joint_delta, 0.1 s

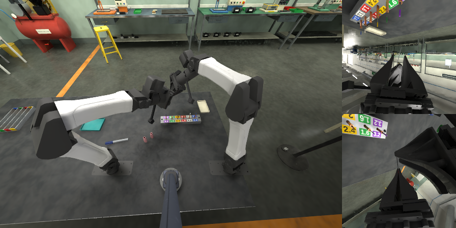R joints 29 23 71 56 54 7, 392 2 191, 7 71 -70, -55 61 57, 1. L joints 46 -8 118 13 99 -3, 366 22 165, 68 -49 -55, 64 75 13, 26. Head 0 52. Camera -85 0 638, 62 0 -79, 0 -100 0

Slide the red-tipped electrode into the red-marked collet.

R500500500500500500499 L500496502500500500499 E500499
